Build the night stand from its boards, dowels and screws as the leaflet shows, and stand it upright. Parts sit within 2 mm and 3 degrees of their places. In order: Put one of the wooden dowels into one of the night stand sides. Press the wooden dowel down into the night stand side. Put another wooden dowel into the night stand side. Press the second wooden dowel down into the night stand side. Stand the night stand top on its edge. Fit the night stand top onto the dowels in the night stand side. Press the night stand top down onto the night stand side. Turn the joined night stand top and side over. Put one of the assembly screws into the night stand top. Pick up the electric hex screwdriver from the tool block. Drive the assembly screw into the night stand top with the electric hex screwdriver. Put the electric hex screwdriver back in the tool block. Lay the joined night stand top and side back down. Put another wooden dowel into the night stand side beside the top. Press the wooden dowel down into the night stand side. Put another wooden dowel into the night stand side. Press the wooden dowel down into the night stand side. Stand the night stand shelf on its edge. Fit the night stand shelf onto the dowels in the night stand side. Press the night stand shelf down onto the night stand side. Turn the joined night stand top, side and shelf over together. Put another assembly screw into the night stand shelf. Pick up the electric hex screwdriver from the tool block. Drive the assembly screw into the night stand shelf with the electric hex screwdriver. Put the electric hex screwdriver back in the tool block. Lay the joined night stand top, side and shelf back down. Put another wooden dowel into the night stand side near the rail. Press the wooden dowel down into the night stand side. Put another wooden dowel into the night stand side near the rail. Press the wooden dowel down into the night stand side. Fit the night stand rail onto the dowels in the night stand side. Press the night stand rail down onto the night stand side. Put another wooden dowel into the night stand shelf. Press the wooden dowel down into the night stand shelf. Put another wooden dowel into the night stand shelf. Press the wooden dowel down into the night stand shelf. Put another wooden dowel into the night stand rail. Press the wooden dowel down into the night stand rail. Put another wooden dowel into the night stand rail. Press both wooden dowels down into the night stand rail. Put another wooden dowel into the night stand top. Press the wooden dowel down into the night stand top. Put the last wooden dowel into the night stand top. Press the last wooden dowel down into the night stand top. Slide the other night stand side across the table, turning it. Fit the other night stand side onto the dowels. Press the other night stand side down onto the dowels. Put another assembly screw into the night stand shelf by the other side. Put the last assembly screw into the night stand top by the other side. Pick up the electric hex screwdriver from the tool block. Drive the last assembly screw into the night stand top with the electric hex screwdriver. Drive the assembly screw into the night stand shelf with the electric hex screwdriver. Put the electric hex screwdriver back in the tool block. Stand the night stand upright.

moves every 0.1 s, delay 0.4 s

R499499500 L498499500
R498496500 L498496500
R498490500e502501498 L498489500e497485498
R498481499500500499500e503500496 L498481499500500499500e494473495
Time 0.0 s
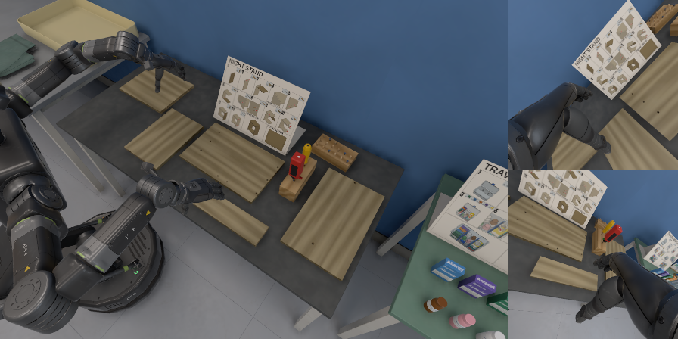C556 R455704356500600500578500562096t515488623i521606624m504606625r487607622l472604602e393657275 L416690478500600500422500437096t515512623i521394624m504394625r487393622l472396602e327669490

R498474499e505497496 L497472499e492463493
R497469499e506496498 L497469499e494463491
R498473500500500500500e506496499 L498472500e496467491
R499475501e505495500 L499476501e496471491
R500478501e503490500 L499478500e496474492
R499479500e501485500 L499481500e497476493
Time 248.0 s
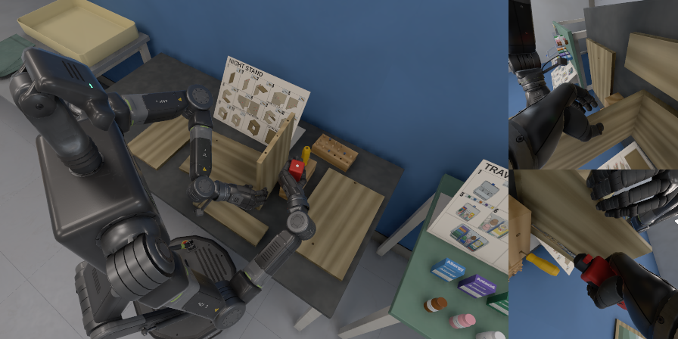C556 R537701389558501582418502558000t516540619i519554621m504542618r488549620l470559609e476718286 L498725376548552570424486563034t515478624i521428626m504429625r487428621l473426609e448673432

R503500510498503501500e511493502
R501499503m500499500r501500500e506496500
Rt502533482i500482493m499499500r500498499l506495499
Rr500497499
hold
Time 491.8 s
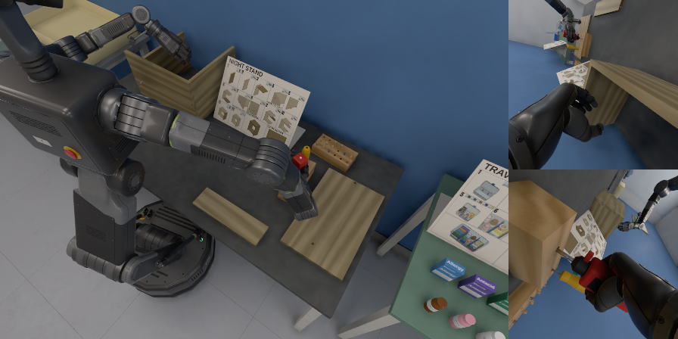C556 R543724409554513583416500554001t517531621i523553622m504542619r488549619l473584610e505646351 L418698530534586538435492575034t514478624i522429626m504429625r487429622l473426609e324664490

R486468503500500497500m500501500r500499500l499499500
R473478509500500493500
R457492515500501488500
R447502518501501485500
R441509521500501483500
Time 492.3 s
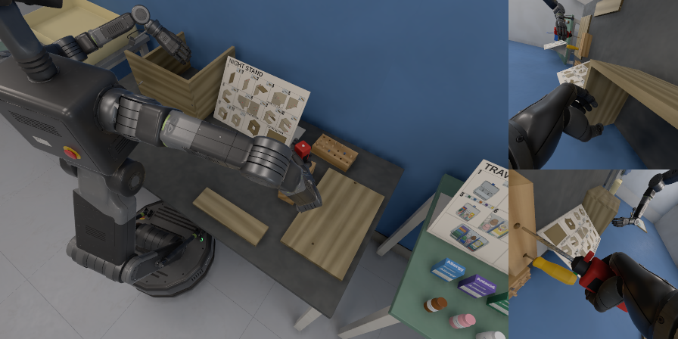C556 R542707409554513583416500554001t516531621i523552621m505542618r488549620l473584610e502631340 L417698530534586538435492575034t514478624i522429626m504429625r487429622l473426609e324664490

R442510521500501483500
R441510521499500482500t503538482i496488495m500499500r500499500l500499500
R441511521498500482500
R441511522497499482500
R443511523496499482500
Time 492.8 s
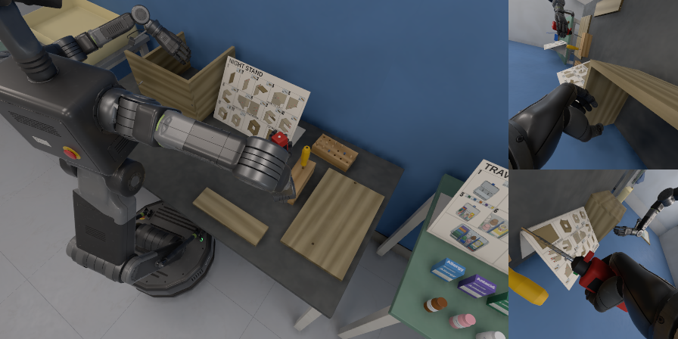C556 R523704416557501582419516556001t516531621i523552621m505543618r488550620l473584610e499626335 L417698530534586538435492575034t514478624i522429626m504429625r487429622l473426609e324664490

R443511523496499481500
R443511523495498481500
R443510524494497481500e505535535
R444510525493497481500t503537483i501488496r500500499l499499500e504535538
R445510526493496481500e500538542
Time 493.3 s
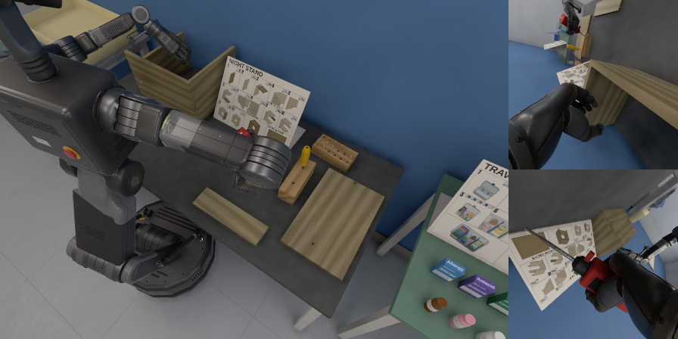C556 R496709426556487582427540556000t516532620i519553621m505542618r488550620l473584609e503634342 L417698530534586539435492575034t514478624i522429626m504429625r487429622l473426609e324664490

R446510525492495481500r500498499e496538542
R445509526491494481500r501496498l500499500
R446509526490493482500
R446508526490492483500
R447508527490491483500e482531548
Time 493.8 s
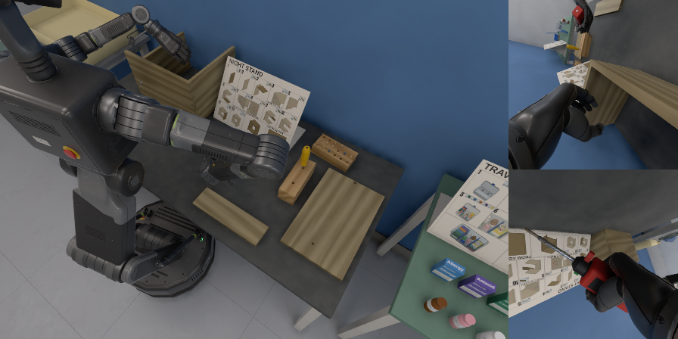C556 R469715439547479585442566548001t515532620i519553622m505542618r488551620l472583609e505651359 L417698530534586539435492575034t514478624i522429626m504429625r487429622l473426609e325664490

R447507526490490483500r500499500l500499500e479526550
R449506526489489484500e478520550
R449506525489487486500e476515548
R450506525489486487500e475511548
R451506523490486488500m500499499l500498500e475506547
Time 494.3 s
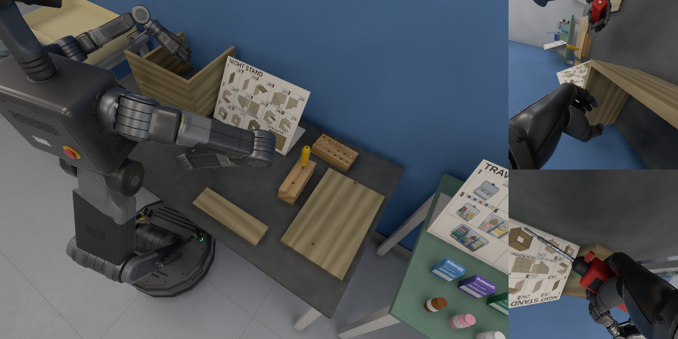C556 R443720452531480593461586531001t515532620i519554622m505542618r489549618l472583609e499669381 L417698530534586539435492575034t514478624i522429626m504429625r487429622l473426609e325664490

R453506522490485488500
R454506520491484489500m499500500
R455507519491483490500
R455507517491483491500i501488496m500499500l499498500
R456508515492482491500
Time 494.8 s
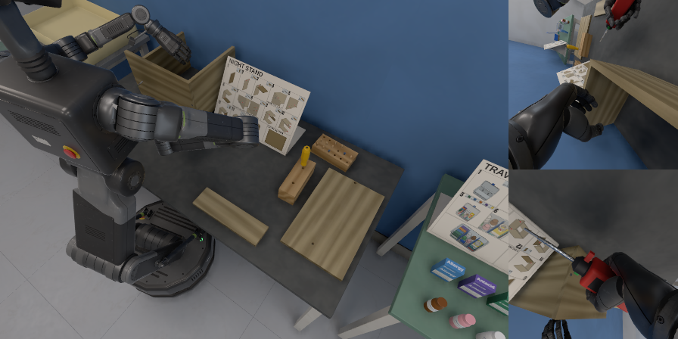C556 R418724465507492599479597510001t515532620i519554622m505542618r488549619l473582609e487677404 L417698530534586538435492575034t514478624i522429626m504429625r487429622l473426609e325664490

R456509513493481492500
R457511511493480493500m500498498l500497500
R458511510494480493500
R460512508495480494500e475495520
R461513505495480494500i499488496l499497500e478505510
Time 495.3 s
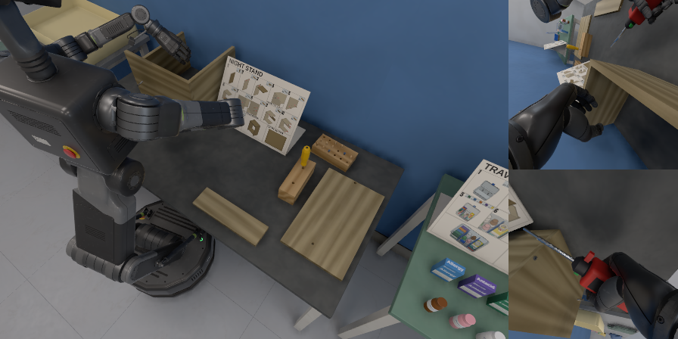C556 R396729474479506598496600493001t515532621i521554622m505542618r488549619l472580609e475675423 L417698530534586538435492575034t514478624i522429626m504429625r487429622l473426609e324664490

R464513502496482495500e480506507
R471511501497485497500
R481507500498489498500t504537484m500498499l500496500
R491503500
R497500499
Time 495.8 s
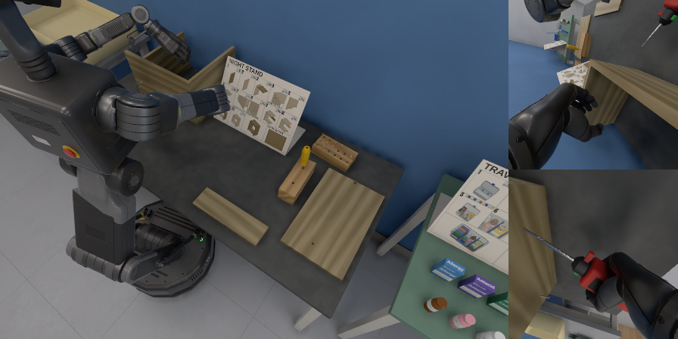C556 R374736479451518585511598485001t515532621i522554623m505541617r488549619l473578609e463673434 L417698530534586538435492575034t514478624i522429626m504429625r487429622l473426609e324664490

hold
Rt504538483i498487495l499497500
hold
hold
hold
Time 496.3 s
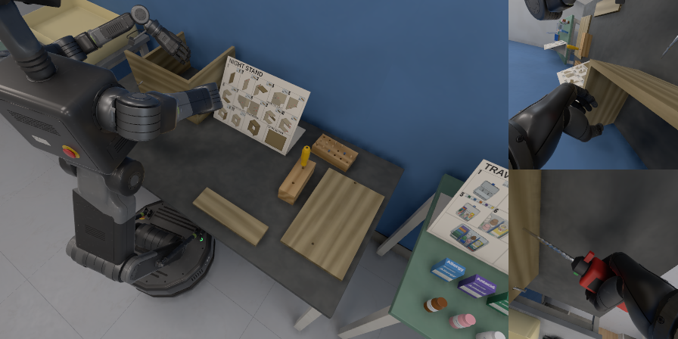C556 R365740479438522576516597485001t515531621i522555623m505540617r488549619l473574609e457673437 L417698530534586538435492575034t514478624i522429626m504429625r487429622l473426609e324664490

R502498498
Rm500498498l500497500
hold
R501499498
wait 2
B502503502
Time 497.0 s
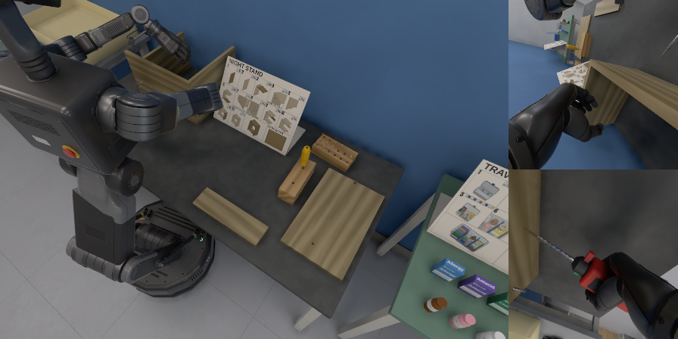C556 R365740479438522576516597484001t515531621i522554623m505540617r488549619l473573608e457673437 L417698530534586538435492575034t514478624i522429626m504429625r487429622l473426609e324664490

B508513509
R499499500499500499500 B517526518
B524538526
R495500505 B529546530
B530548531
B527544529
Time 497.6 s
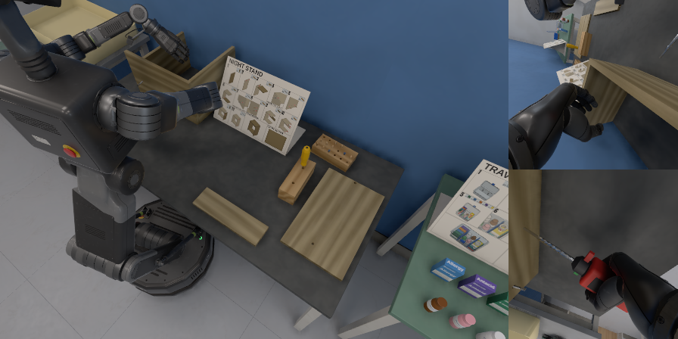C556 R363740481437522575516598485001t515531621i522554623m505540616r488549619l473572608e456673439 L414697533533586539434491574034t514478624i522429626m504429625r487429622l473426609e322664492

B521534523
B514521514
hold
hold
hold
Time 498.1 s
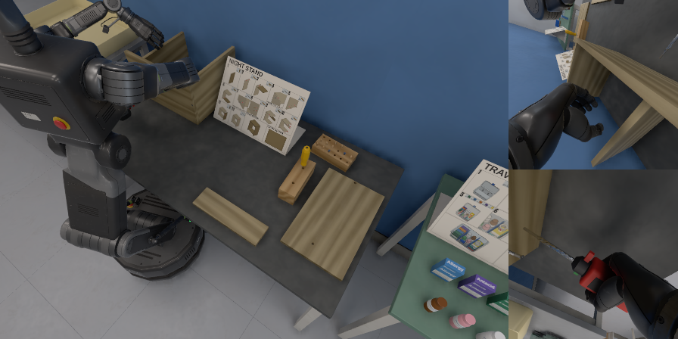C556 R335741503430524567519597486001t515531621i522554623m505540616r488549619l473572608e434672469 L380699560529586542426493567034t514478624i522429626m504429625r487429622l473426609e296664507

hold
hold
hold
hold
Rm500497498r500499500l499498500
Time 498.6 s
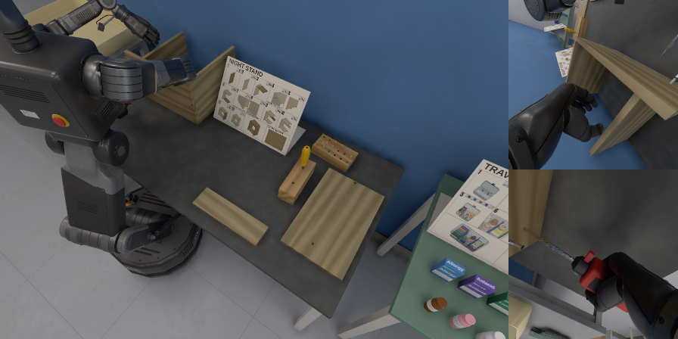C556 R333740503429523566518597487001t515531621i522554623m505540616r488549619l473572608e429673475 L377697561528586543425492566034t514478624i522429626m504429625r487429622l473426609e290664510

hold
hold
hold
R489499502500500499500 L498508501500501500500r500499500
R479500505500500498500 L495517503t501506500i499494499m500494500r500493500l500494500
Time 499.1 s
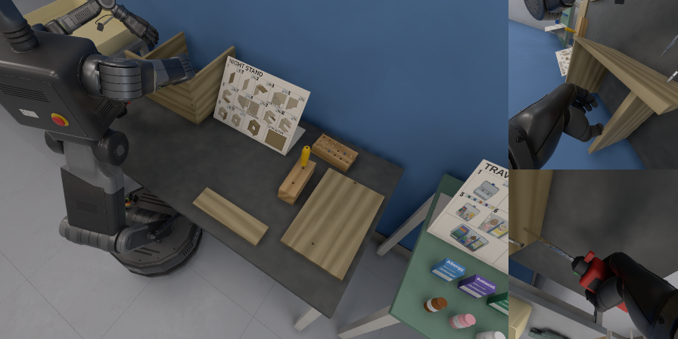C556 R332740505429523566519597486001t515531621i522554623m505539616r488549619l473571608e428673476 L376698562528586543425492566034t514478624i522429626m504429625r487429622l473426609e290664510

R474501507500498497500 L494523504500502500500t501511500i499489499m500489500r500489500l500489500
R478502507500497496500e477502504 L494520504501502500500
R487501504e487503501 L497512502i500495500l500495500
R495500500e495502499
R501498499e499499500
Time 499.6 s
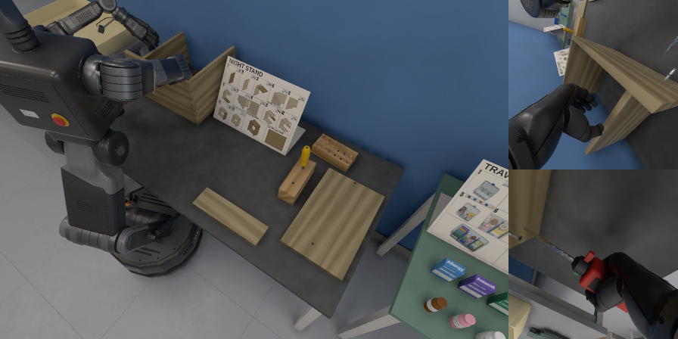C556 R327740506429524566520597487001t515531621i522554623m505539616r488549619l473571608e425673477 L375702563529586542426492567041t515481624i521425625m504425625r487424622l473423609e290665510

Re501499500
hold
hold
hold
R501499499 L502503501
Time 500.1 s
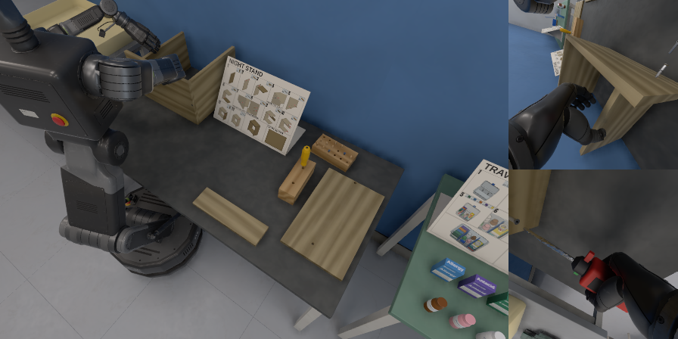C556 R322741507428526564523597488001t515531621i522554623m505539616r488549619l473571608e419674477 L374706564530586543427492568056t515489624i521418625m504418625r487418622l473415609e290667509

R502499500499499500500 L504508503
R503500501 L507513505
R503500502499498500500 L507516507499500500500
R503500501499498501500 L507516508
R503499501499498501500 L506515507
